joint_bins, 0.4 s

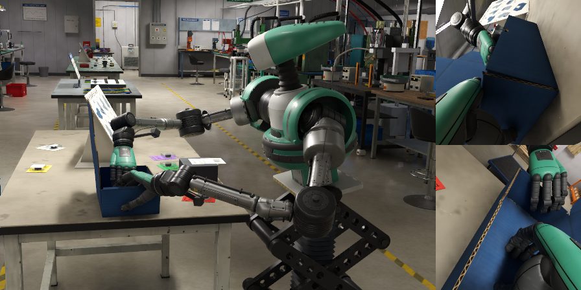R joints 80 33 -64 82 94 -72 -49, 568 -50 17, 5 0 -100, 2 100 0, 48, tips 14 17 124, 20 81 125, 4 78 125, -13 81 121, -28 83 109. L joints 40 50 -34 109 86 -33 -71, 589 116 32, 68 -25 -69, -6 92 -39, 6, tips 11 -33 124, 22 -51 119, 4 -57 119, -14 -62 119, -28 -76 109. Torso joints 155. Base. Camera 706 1523 494, -25 -95 -20, -97 25 3

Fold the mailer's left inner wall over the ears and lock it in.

128 128 128 128 128 128 128 131 128 126 128 128 129 128 128 129 127 128 128 128 128 128 128 128 127 128 127 128 128 127 0 126 137 132 128 126 129 128 127 129 128 126 130 128 128 128 128 128 128 128
